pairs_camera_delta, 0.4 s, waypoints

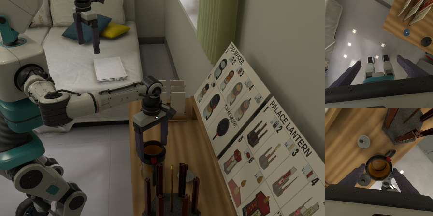R -36 147 1181, 0 83 56, -75 37 -55, 99. L -334 -281 1461, 0 83 56, 65 42 -63, 128. Base. Camera 926, 0 -83 -56

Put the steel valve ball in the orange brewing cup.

R: position x=-3 y=-30 z=-4 | L: position x=+0 y=+0 z=+0 | base forward=+0 left=+0 turn_left=+0.0
